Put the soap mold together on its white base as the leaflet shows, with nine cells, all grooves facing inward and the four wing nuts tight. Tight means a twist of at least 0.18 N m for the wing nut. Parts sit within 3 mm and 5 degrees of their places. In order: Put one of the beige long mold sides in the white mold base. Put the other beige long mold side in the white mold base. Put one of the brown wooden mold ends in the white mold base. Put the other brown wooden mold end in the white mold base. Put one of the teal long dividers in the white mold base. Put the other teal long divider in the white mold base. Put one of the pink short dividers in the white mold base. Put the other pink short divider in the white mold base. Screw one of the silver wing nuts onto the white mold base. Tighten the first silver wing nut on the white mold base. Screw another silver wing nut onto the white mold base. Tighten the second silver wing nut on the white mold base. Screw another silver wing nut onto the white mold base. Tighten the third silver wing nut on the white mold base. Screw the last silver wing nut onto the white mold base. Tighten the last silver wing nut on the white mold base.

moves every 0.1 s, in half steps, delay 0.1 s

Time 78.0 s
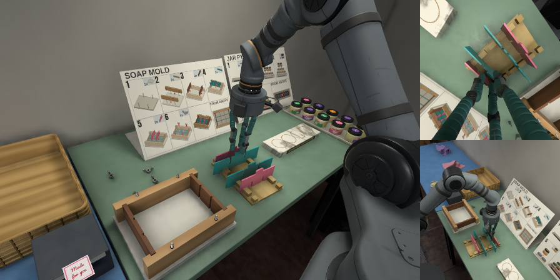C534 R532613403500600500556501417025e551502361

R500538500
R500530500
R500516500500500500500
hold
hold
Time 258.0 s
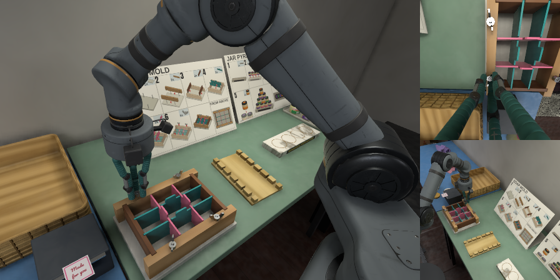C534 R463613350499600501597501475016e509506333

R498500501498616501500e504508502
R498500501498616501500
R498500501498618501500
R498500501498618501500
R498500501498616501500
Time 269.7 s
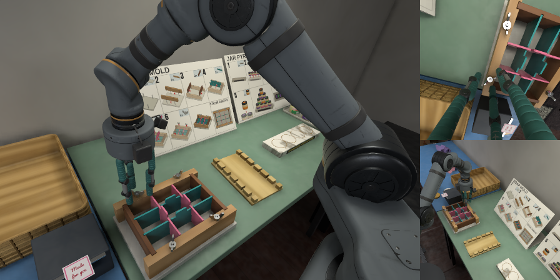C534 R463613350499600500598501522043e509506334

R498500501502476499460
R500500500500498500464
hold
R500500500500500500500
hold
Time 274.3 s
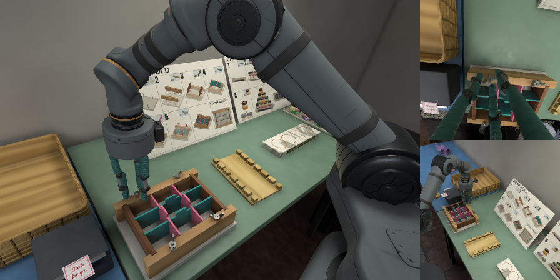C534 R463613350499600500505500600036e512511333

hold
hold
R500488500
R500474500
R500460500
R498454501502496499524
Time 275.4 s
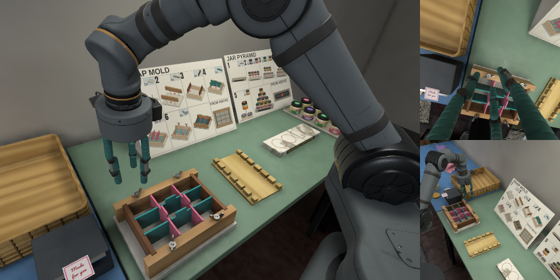C534 R460597352490598515478484596059e520500327

R483456514527452512500
R482456512527452512500
R483456511527452512500
R483456511527454512500
R483458511526456513500
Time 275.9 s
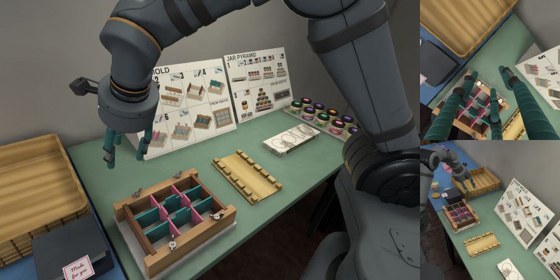C534 R456586355472591529446459574060e529495323

R486466508522462511500
R489474506516472507500
R493484503508484504500
R497492503504492502500
R500496503503496500500
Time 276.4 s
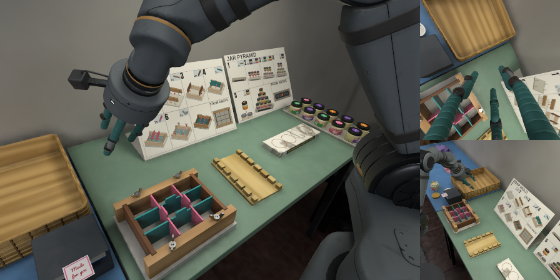C534 R452578357455583534431444546060e537492321

hold
hold
hold
hold
hold
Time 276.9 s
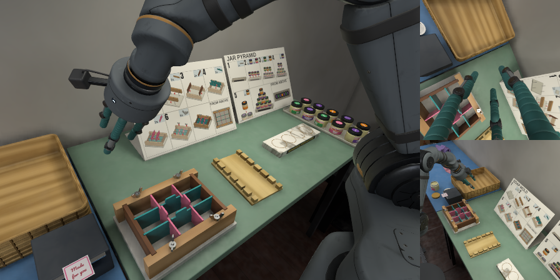C534 R452577358454582534430443544060e538492321

hold
hold
hold
hold
hold
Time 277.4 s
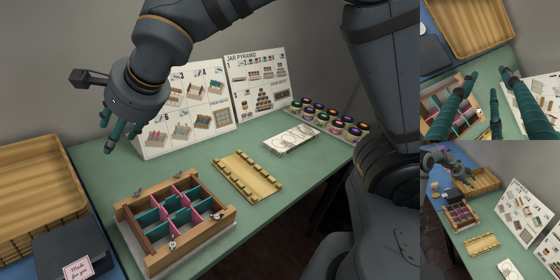C534 R452577358454582534431443544060e538492321

done
